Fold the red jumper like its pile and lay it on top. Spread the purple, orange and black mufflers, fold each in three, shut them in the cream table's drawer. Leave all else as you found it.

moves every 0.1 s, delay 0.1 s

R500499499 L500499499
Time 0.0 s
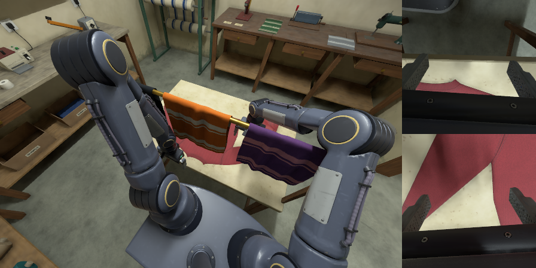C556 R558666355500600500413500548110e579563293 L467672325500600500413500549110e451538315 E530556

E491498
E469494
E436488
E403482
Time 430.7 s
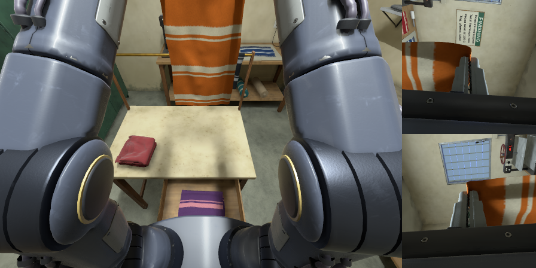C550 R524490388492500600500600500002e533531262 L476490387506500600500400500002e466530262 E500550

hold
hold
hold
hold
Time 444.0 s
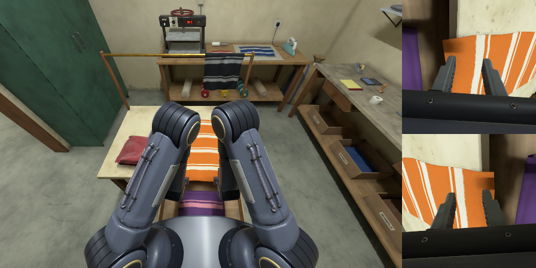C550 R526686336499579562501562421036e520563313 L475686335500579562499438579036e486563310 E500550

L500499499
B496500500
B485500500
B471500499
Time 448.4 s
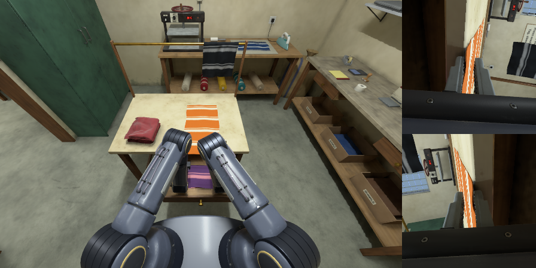C550 R524696380499517599501599483014e510609327 L473696379499517599500401517013e478609331 E500550

R500503496 L500503496
R500505497 L500505497
R501503498 L500503498
hold
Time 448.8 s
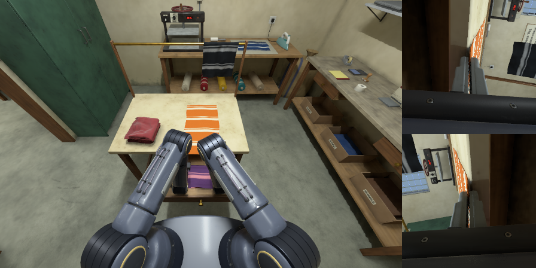C550 R524698379499517599501599483002e510611326 L473698378499517598500401517002e479610331 E500550

hold
hold
R500491501499500500500 L500491501499500500500
R500481502498500500500 L500481502498500500500
R500470504497500500500 L500471504497500500500
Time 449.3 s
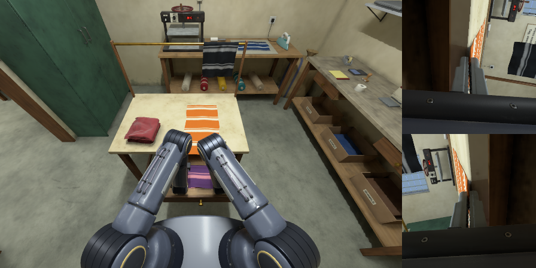C550 R525695379498518598501598482002e510606326 L473695378499518598500402518002e478606331 E500550

R500464505497500500500 L500464505497500500500
R500461505496500500500e508453493 L500461505496500500500
R500461504496500500500e510453491 L500461505496500500500
R500460504497501500500 L500460505497500500500
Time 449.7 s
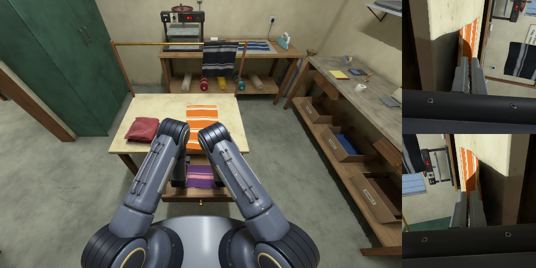C550 R525680381498523597501597477002e513587323 L473680381499524597500403524002e476586327 E500550

R500460504498500500500 L500460504497500500500
R500460505497500500500 L500459504e486456482
R500460504497500500500 L500459504498500500500
R500461503497500500500 L500461503497500500500
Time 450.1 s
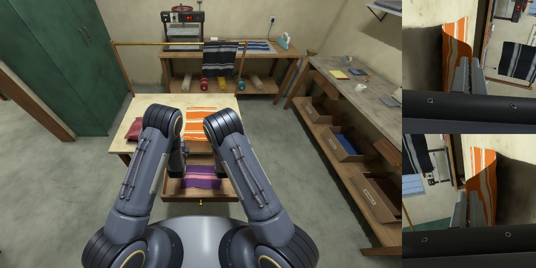C550 R524663384499528596501596472002e517568316 L473663383499527596500404527002e471567320 E500550

R500459503 L500460503497499500500
R500460503498500500500 L500460503497499500500
R500460503497501500500 L500460503497500500500
R500460502497500500500 L500460502497500500500
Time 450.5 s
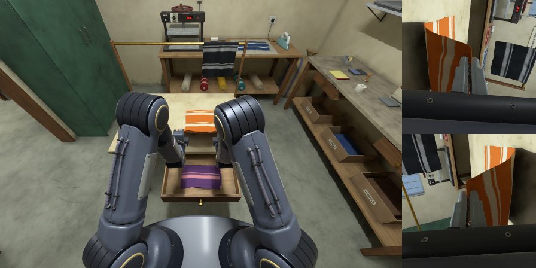C550 R524649385499530595501595470002e522556308 L473649384499531595500405531002e467555311 E500550

R500460501497500500500 L500460501498500500500
R500459501 L500459501498500500500
R500460501499500500500 L500461501
R500460501499500500500 L500460502499500500500
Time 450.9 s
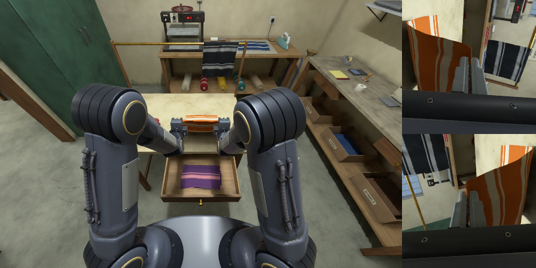C550 R524630386499534594501594466002e531540291 L473630386499535594500406535002e460540294 E500550

R500459500e516482470 L500459501499500500500e485483470
R500459500499500501500 L500458500
R500458500 L500458500499500500500
R500458500499500500500 L501459500
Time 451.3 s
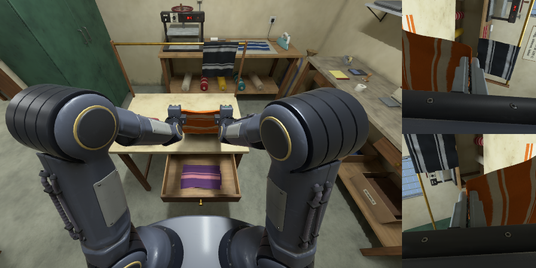C550 R524613387498536593500593464002e537533278 L473613386499536593500407536002e454533280 E500550

R500458499499501499500 L500458499499499500500
R500460497 L500459497
R500465494500500500500 L500464494500500500500
R500489486498500500500 L500489486498500500500
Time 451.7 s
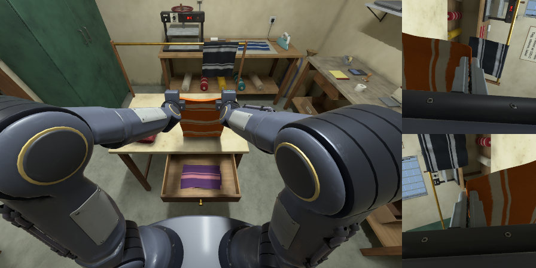C550 R524596387499537593501593463002e533531265 L473596386499537593499407537002e454530268 E500550

R500516479496500500500 L500516479496500500500
R500532478495500500500 L500532478495500500500
R501535481495500500500 L500535481495500500500
R501529487e508500511 L500529487
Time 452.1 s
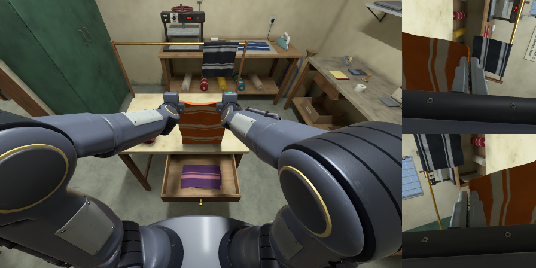C550 R524603379499542591501591458002e535531264 L473603378499543590499410543002e453530268 E500550

R501520492498500500500e507500510 L500521491498500500500
R500510495e503500506 L500511495498500500500
R500503497499500500500e500500502
Re500500501
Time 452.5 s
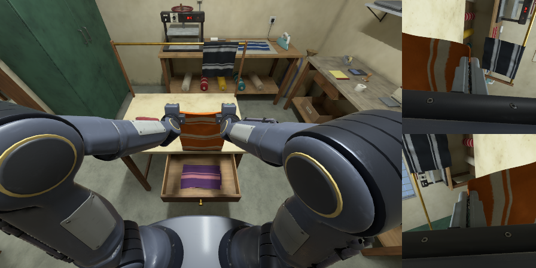C550 R524610376499545589501589455002e536531267 L473610375499545589499411545002e453530270 E500550

hold
hold
hold
hold
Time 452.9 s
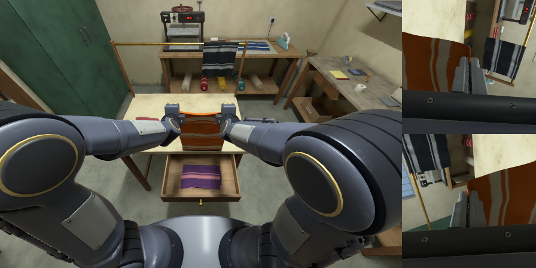C550 R525610376499545589501589455002e537531267 L473610376499545589499411545002e453530270 E500550

hold
hold
hold
hold
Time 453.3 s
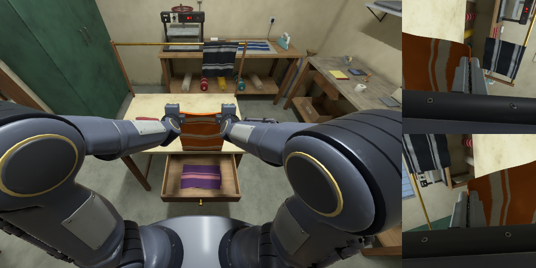C550 R524610376499545589501589455002e537531267 L473610376499545589499411545002e453530270 E500550

hold
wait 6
R500495503501500500500 L500495503501500500500
R500489509503500500500 L500489508503500500500
R500483514504500500500 L500483514504500500500
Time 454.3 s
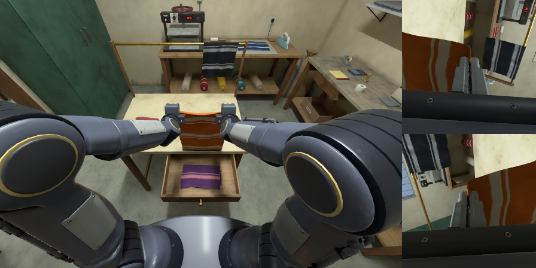C550 R524609377499544590501590456002e536531267 L473609377499544590499410544002e453530270 E500550

R500479517505500500500 L500479518505500500500
R501477519505500500500 L500477519506500500500
R501478519506500500500 L500478519506500500500
R500478520506500500500 L501478520505500500500
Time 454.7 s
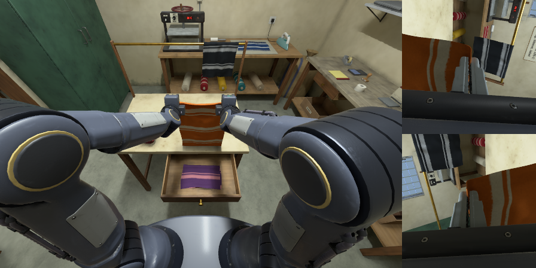C550 R524601385499538593501593462002e536531269 L473601385499538593499407538002e454531272 E500550

R500478520506500500500 L501478520505500500500
R500478520505500500500 L500479520506500500500
R500479520505500500500 L500479520506500500500e498503510
R500479520506500500500 L500479520506500500500e499504511
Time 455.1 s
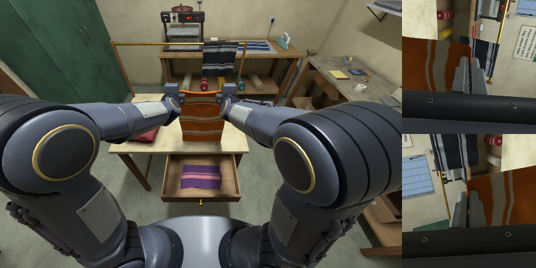C550 R524592394499531595500595469002e535532273 L473592394499530595499405530002e455532275 E500550

R500478520507500500500 L500478520507500500500
R500478520508500500500 L501478520507501500500
R500478520508500500500 L500478520507500500500
R500480521507500500500 L500480521507500500500
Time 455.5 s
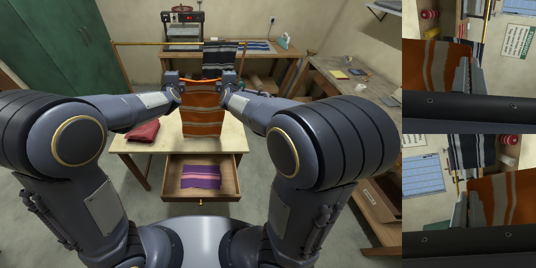C550 R524583404499521598500598479002e535534278 L473583403499521598500402521002e456533280 E500550

R500482520505500500500 L500482521506500500500
R500488518504500500500 L499488518504500500500
R500494512 L501494512
R501497506 L501497506502500500500
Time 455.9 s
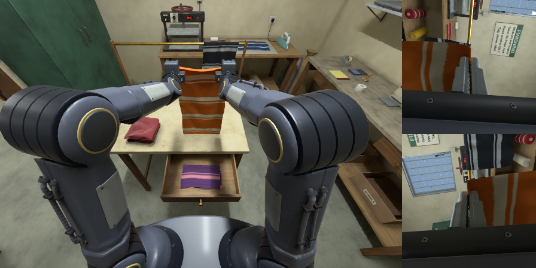C550 R524577412499514599500599486002e534536283 L473577412499515599500401515002e458535284 E500550

hold
hold
hold
hold
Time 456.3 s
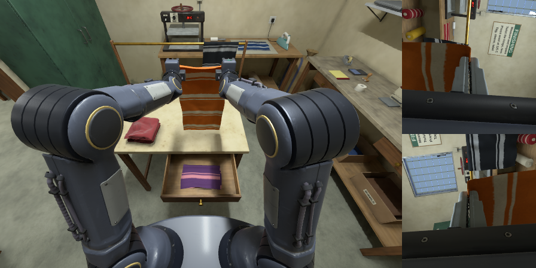C550 R524577413499514599500599486002e534536284 L473577413499514599500401514002e458535285 E500550

R500499499501500500500
hold
hold
hold
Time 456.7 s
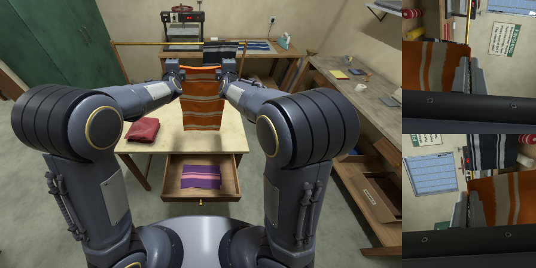C550 R524577413499513599500599487002e534536284 L473577413499514599500401514002e458535285 E500550

hold
hold
hold
hold
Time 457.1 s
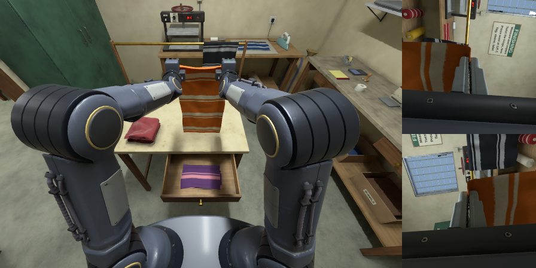C550 R524577413499513599500599487002e534536284 L473577413499514599500401514002e458535285 E500550

hold
hold
hold
hold
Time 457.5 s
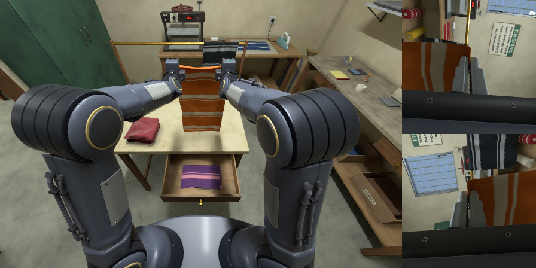C550 R524577413499514599500599487002e534536284 L473577413499514599500401514002e458535285 E500550

hold
hold
hold
hold
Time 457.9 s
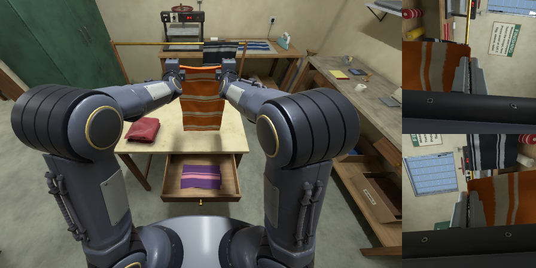C550 R524577413499513599500599487002e534536284 L473577413499514599500401514002e458535285 E500550

hold
hold
hold
hold
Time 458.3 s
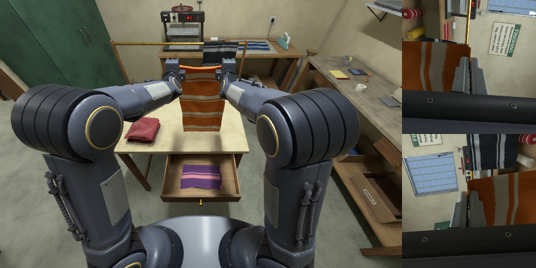C550 R524577413499514599500599486002e534536284 L473577413499514599500401514002e458535285 E500550

hold
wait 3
R500504492499500500500 L500504492499500500500
R500511484497500500500 L500511484497500500500
R500516475496500500500e506494488 L500516475495500500500
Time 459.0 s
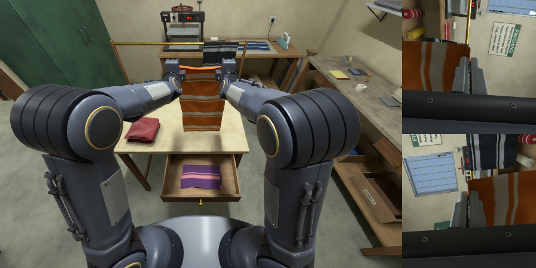C550 R524578411499515599500599485002e534535282 L473578411499515599500401515002e457535283 E500550

R500520469494500500500e507493484 L500520469494500500500
R500522466493500500500 L500521466493500500500
R500522466492500500500 L500521466492500500500
R500522466491500500500 L500522466492500500500
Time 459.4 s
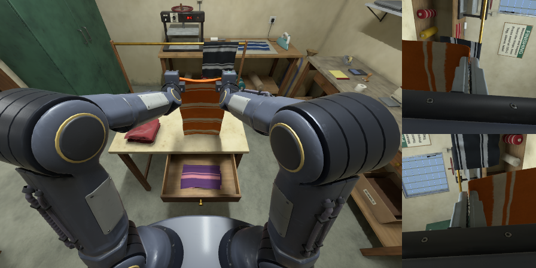C550 R524587399499523597500597477002e537532274 L473587399499524597500403524002e455532276 E500550

R500523467491500500500 L500523467492500500500
R500524469492500500500 L500525469491500500500
R500526471492500500500 L500527471491500500500e496497490
R500529472491500500500 L500529472491500500500e497498494
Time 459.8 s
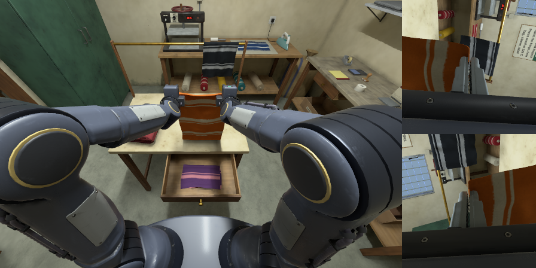C550 R524596387499534594501594466002e537531269 L473596387499534594499406534002e453530271 E500550

R500530475492500500500 L500530475492500500500e499499498
R500525482494500500500 L500525482494500500500e501500502
R501519488 L500518488e501501503
R501509494 L500509494e501501502
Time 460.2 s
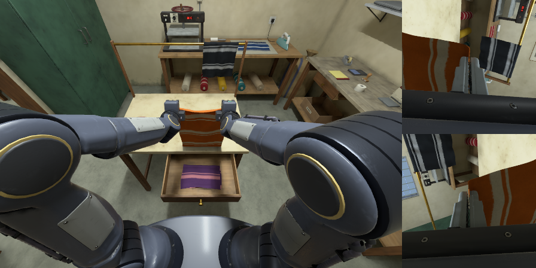C550 R524609377499544590501590456002e537531267 L473609376499545590499410545002e452530270 E500550

R500502497499500500500 L500503497499500500500e501501501
R500499499 Le501500501
hold
hold
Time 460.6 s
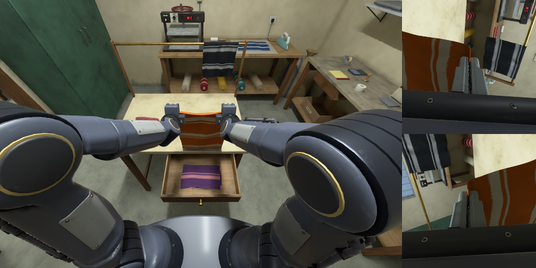C550 R524610376499545589501589455002e537531267 L473610376499545589499411545002e452530270 E500550

hold
hold
hold
hold
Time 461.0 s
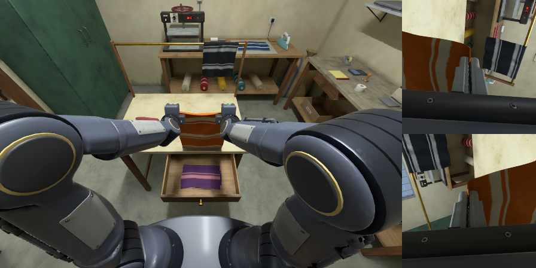C550 R524610376499545589501589455002e537531267 L473610376499545589499411545002e452530270 E500550

hold
hold
hold
hold
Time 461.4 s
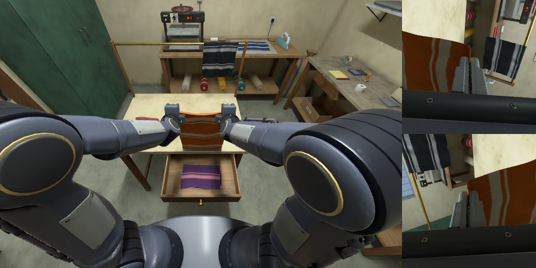C550 R524610376499545589501589455002e537531267 L473610376499545589499411545002e452530270 E500550

hold
hold
hold
hold
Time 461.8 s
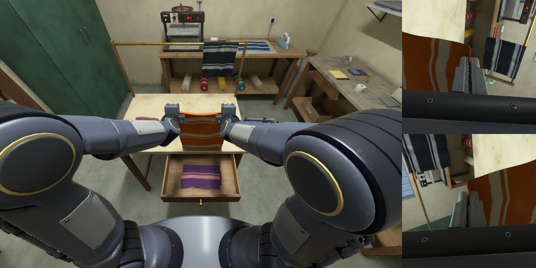C550 R524610376499545589501589455002e537531267 L473610376499545589499411545002e452530270 E500550

hold
hold
hold
hold
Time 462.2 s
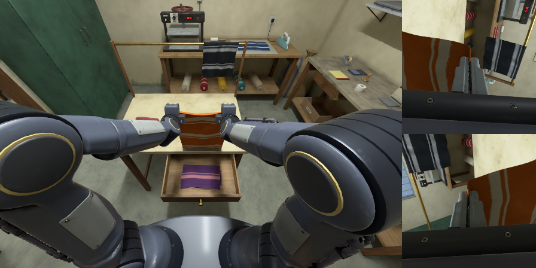C550 R524610376499545589501589455002e537531267 L473610376499545589499411545002e452530270 E500550

R500504497498500500500 L500504497498500500500
R500508496496500500500 L500508496496500500500
R500512500495500500500 L500513500495500500500
R500515506496500500500 L500515506496500500500
R501515512497500500500 L501515512497500500500
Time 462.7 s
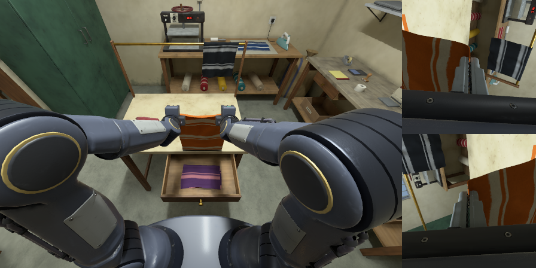C550 R524614376499550587501587450002e535532270 L473615376499550587499413550002e455531273 E500550

R501513515497500500500 L500513515497500500500
R500512514497500500500 L500512514497500500500
R500512513498500500500 L500512513498500500500
R500511513499500500500 L500512513499500500500
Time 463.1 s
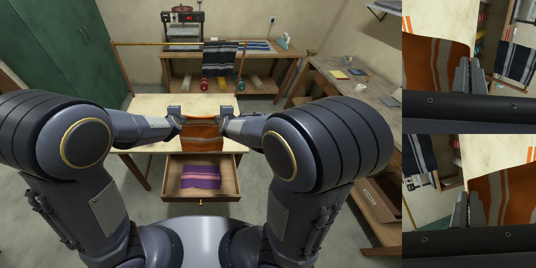C550 R524621382499554584501584446002e533534279 L473621382499554584499416554002e459534280 E500550

R500512514498500500500 L500512513498500500500
R500512514498500500500 L500512514498500500500
R500512514498500500500 L500512514498500500500
R500512513498500500500 L500513513498500500500
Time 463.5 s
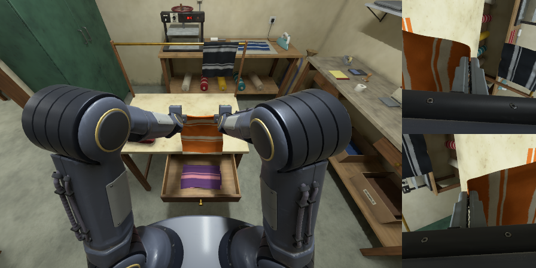C550 R524626389499556583501583444002e531538286 L473626388499556583499417556002e462537288 E500550

R500513513498500500500 L501512513498500500500
R500512513498500500500 L500512513498500500500
R500512513498500500500 L499512513498500500500
R500513513498500500500 L500513513498500500500
